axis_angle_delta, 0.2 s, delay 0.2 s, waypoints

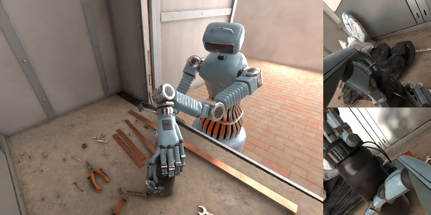R 843 154 69, 0 97 -24, 100 0 1, 76, tips 17 40 128, 25 131 128, 6 134 128, -11 135 123, -28 131 107. L 847 144 186, 0 0 -100, -62 -79 0, 84, tips 16 -39 128, 25 -139 127, 7 -139 128, -12 -140 122, -27 -143 106. Camera 1116 396 668, -59 -58 -56, -70 72 -1

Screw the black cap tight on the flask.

right position: 0.0 0.1 -0.1; rotation: 0.18 0.96 0.23 0.3; gripper: 6.0; thumb: 0.0 1.4 0.1; index: -0.1 -1.3 0.0; middle: 0.0 -0.6 -0.1; ring: 0.0 -0.4 0.0; little: 0.0 -0.1 0.0
left position: 0.0 0.1 0.0; rotation: 0.18 0.51 -0.84 0.4; gripper: 6.9; thumb: 0.1 -0.7 0.0; index: 0.0 0.9 0.0; middle: 0.0 0.9 0.0; ring: 0.0 0.9 0.0; little: 0.0 0.9 0.0
